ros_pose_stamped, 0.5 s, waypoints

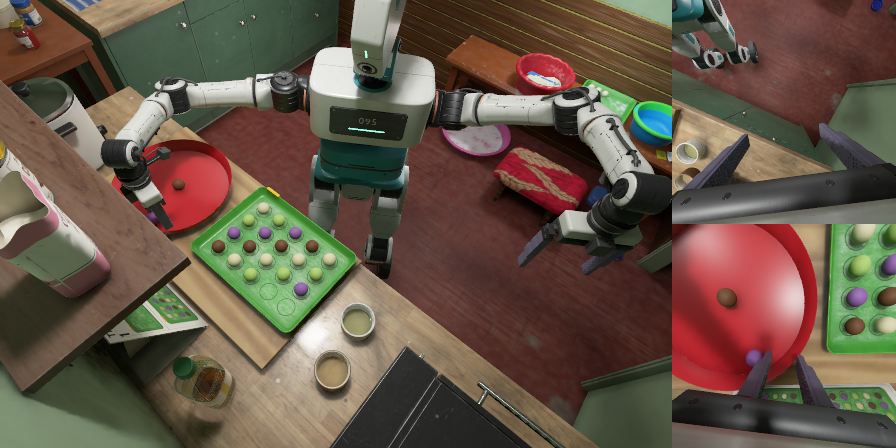R 412 -528 104, 0 1 -100, 68 73 1, 43. L 499 441 271, 0 0 -100, 0 100 0, 128. Base. Camera 918 -14 989, -53 -4 -85, -12 99 4
right_pose: {position: {x: 0.4118, y: -0.5275, z: 0.1042}, orientation: {x: -0.364, y: -0.931, z: -0.004, w: 0.001}}
right_gripper: {position: 0.0435}
left_pose: {position: {x: 0.4985, y: 0.4412, z: 0.2708}, orientation: {x: 0.000, y: 1.000, z: -0.001, w: 0.000}}
left_gripper: {position: 0.1280}
base: {forward: 0.0000, left: 0.0000, turn_left: 0.000}

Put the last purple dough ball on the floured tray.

right_pose: {position: {x: 0.3865, y: -0.5890, z: 0.0898}, orientation: {x: -0.365, y: -0.931, z: -0.001, w: 0.001}}
left_pose: {position: {x: 0.4986, y: 0.4412, z: 0.2708}, orientation: {x: 0.000, y: 1.000, z: 0.000, w: 0.000}}
base: {forward: -0.0002, left: 0.0000, turn_left: 0.000}
